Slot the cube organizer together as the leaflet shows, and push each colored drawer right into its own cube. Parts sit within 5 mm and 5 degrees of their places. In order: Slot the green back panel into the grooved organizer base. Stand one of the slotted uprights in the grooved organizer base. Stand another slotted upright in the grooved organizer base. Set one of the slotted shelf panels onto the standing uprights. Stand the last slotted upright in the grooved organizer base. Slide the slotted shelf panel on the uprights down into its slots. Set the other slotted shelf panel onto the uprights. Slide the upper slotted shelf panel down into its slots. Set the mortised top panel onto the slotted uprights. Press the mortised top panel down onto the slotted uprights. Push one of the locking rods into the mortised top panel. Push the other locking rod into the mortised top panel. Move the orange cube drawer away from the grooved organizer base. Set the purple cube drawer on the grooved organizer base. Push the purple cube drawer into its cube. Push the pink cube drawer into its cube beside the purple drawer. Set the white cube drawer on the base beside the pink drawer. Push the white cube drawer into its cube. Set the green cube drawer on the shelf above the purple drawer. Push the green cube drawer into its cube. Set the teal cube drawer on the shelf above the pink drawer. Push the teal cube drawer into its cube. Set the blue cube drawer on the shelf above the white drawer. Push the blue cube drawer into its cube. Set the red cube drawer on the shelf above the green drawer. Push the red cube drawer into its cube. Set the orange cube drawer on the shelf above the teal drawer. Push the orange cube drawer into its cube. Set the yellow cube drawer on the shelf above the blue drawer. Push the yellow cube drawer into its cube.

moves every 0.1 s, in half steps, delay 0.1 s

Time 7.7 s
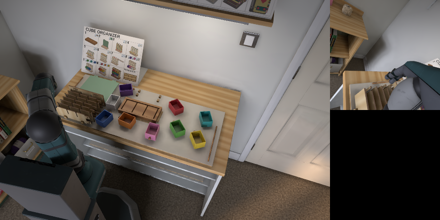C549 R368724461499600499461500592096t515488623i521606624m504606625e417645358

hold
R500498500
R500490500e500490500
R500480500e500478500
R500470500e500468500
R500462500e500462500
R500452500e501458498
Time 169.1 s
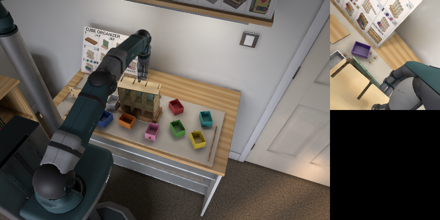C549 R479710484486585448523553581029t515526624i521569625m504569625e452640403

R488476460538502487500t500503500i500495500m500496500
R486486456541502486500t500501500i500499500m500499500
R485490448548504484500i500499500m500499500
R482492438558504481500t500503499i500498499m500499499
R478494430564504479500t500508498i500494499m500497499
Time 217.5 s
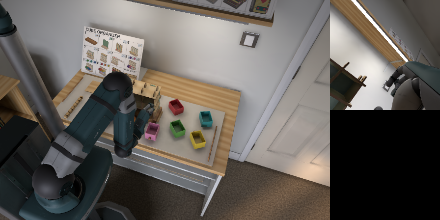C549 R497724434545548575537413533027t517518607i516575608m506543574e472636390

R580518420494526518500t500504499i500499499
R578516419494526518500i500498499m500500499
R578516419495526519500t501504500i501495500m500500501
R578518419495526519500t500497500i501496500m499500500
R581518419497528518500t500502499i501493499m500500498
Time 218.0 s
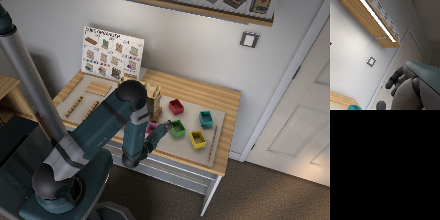C549 R517729413552559562558423526014t517526607i517567607m506543574e484632376

R581516419498528519500t500503500i500498500m500501500
R580516420500526520500t501504500m500500501
R578516419500526520500t500501500
R579516417500526520500t500502499i500497499m500500499
R579516417501526518500t500501500i500501500m501500500
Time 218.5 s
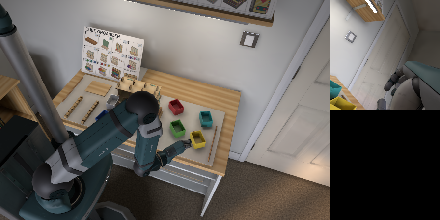C549 R537735392553569549575435510011t517528606i518564607m506543574e492629360

R579518417501526518500t500502500i500498500m500500499
R579518417501526518500t500500501i500502501m500500501
R579516417504526518500
R578516416504524518500i500501500
R578516416504524518500
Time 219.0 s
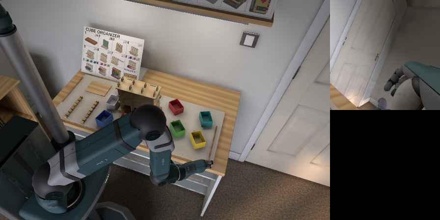C549 R556739373551576540585447492010t517529607i518564608m506543574e496628349

R579516415504524518500
R579516415507522518500
R578516416507522518500
R578518416507522518500
R578518416507520518500
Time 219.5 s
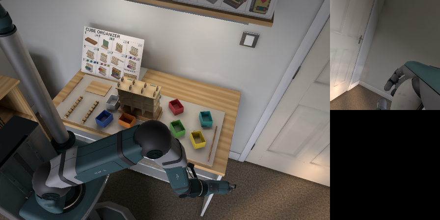C549 R578745350545583534588465469010t517529607i518564608m506543574e500630334

R579516415506520515500
R579516415508520516500
R579518415508520516500
R579518415508520516500
R576518415508518516500
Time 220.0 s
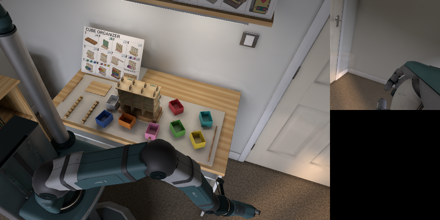C549 R596749331539586533586479453010t517529607i518564608m506543574e503637326

R576518415508518516500
R571516421507516513500
R546510447505512506500
hold
hold
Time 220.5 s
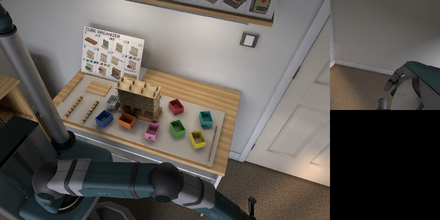C549 R614754311533588534579494439010t517529607i518564608m506543574e507651317

R498500499
hold
hold
R500500500
R502502501
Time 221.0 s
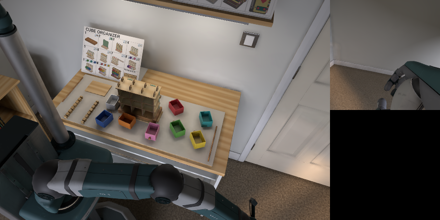C549 R614754311533588534579493439010t517529607i518564608m506543574e507651317

hold
hold
hold
B500500501
B497500508
B491500521
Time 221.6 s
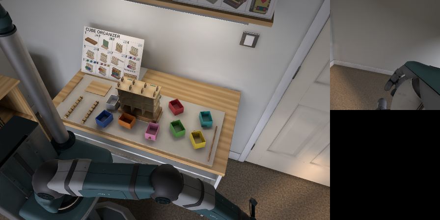C549 R614754312533588534579493439010t517529607i518564608m506543574e507652318

B485500537
R496496505 B479499551
B475499562
R499500502499500502500 B472498570
B470498574
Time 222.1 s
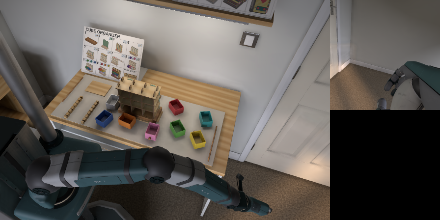C549 R605754349527588539588493454010t517529607i518564608m506543574e497652339

R499500502500500500500 B470498574
B471498569
B474498563
R501500498 B478499553
B483499540
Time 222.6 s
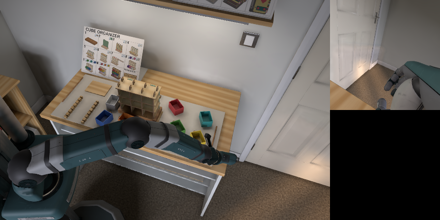C549 R582754397517588544597494476010t517529607i518564608m506543574e482652360

R502500497 B489499526
B495500512
R502500497
hold
hold
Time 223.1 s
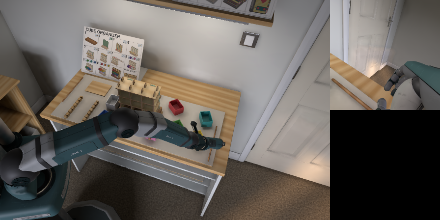C549 R572754412513588545598494484010t517529607i518564608m506543574e475651367

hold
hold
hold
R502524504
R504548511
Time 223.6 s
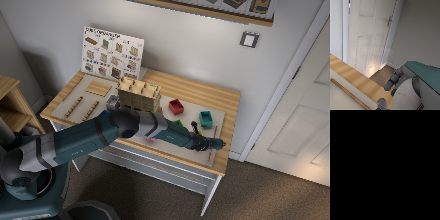C549 R572754412513588545598494484010t517529607i518564608m506543574e475653367

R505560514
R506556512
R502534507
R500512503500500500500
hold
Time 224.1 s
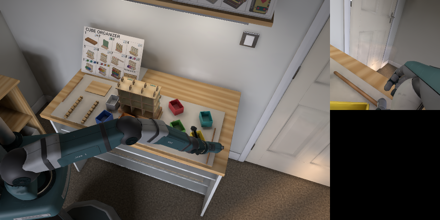C549 R573766415513588545599494484010t517529607i518564608m506543574e476664369

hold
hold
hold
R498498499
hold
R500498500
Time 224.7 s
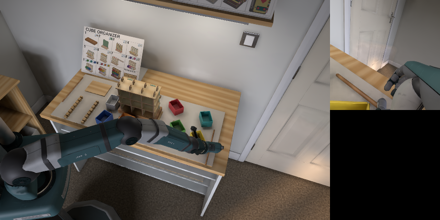C549 R573766415512588545599494484010t517529607i518564608m506543574e476664369

hold
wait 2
R486500479
R475500463497500500500
R479498471497500500500
hold
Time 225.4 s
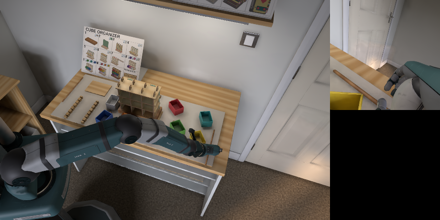C549 R569766410513589544599494484010t517529607i518564608m506543574e477659367

hold
hold
R501516493
R499532489497500500500
R499534492
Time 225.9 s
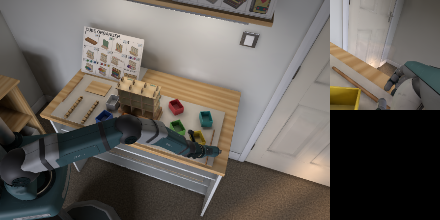C549 R569769409512589543599494484010t517529607i518564608m506543574e477660367

R500522497
R498510499
R498504499
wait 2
Rt500505500i500495500
hold
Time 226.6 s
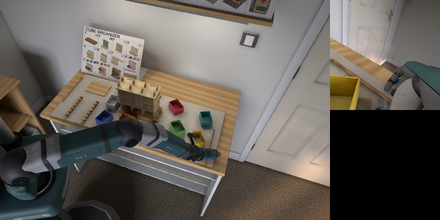C549 R569772408512589543599494484009t518530606i518564608m506543574e477664367

hold
Ri501495500
Ri501495500
Rt500498500i501495500
Rt499497500i500495500
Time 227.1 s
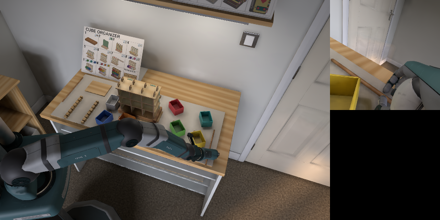C549 R569773408512590543599494484001t518534607i519557608m506543574e477664367

Ri500495500
Rt500502499i500499499
Rt500504499i500499498m500500497
R500502500t500503500i500500499
Rt500502500m500500497
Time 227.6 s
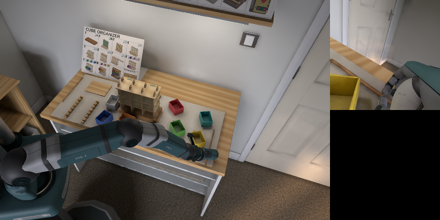C549 R569773408512590543599494484000t518534606i519554607m506544573e477664367

R502502501m500500497
Rm500500497
Ri501498499
hold
Rt500502499m500500498
